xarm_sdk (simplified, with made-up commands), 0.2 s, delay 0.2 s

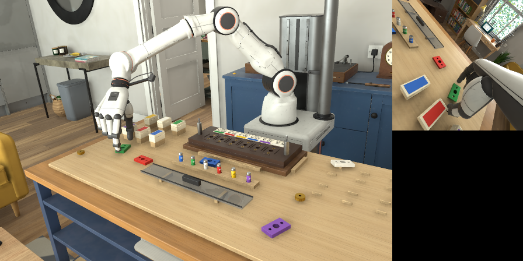R 674 -312 884, 0 1 -100, 91 41 0, 50, tips 22 17 177, 22 116 178, 9 62 106, -14 57 94, -30 55 85. Base. Camera 1372 619 1358, -71 -60 -37, -62 78 -7
arm.set_servo_cartesian([673.9, -312.1, 884.3, -179.9, -0.4, 113.9])
arm.set_gripper_position(314)
arm.move_thumb(21.8, 17.2, 176.6)
arm.move_index(21.5, 115.5, 177.8)
arm.move_middle(8.6, 62.0, 105.6)
arm.move_ring(-13.9, 57.0, 94.0)
arm.move_little(-30.5, 55.5, 84.9)
base.move(0.0, 0.0, 0.0)

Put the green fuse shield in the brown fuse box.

arm.set_servo_cartesian([673.6, -313.0, 878.0, -180.0, -0.2, 113.9])
arm.set_gripper_position(315)
arm.move_thumb(21.7, 17.1, 176.6)
arm.move_index(21.6, 115.8, 177.9)
arm.move_middle(8.6, 62.0, 106.0)
arm.move_ring(-14.0, 57.1, 93.1)
arm.move_little(-29.5, 55.3, 84.3)
